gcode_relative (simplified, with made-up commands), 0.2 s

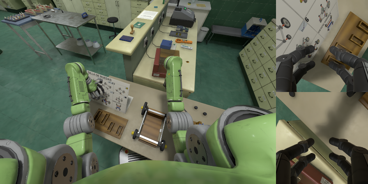R 498 -329 210, 5 -29 -96, -24 93 -29, 29, tips 18 -23 146, 18 22 147, -18 23 147, -18 -23 146. L 515 222 183, -10 -25 -96, -99 0 11, 29, tips 18 22 146, 18 -23 147, -18 -22 146, -18 23 147. Base. Head -8 56. Camera 104 -10 786, 55 -8 -83, -14 -99 0

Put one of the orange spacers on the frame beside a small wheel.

T1 G91 G1 X-5.1 Y-43.8 Z-14.9 A4.7 B-1.9 C-3.3 S29.0
T2 G91 G1 X0.0 Y-0.3 Z0.0 A0.0 B0.0 C0.0 S29.3
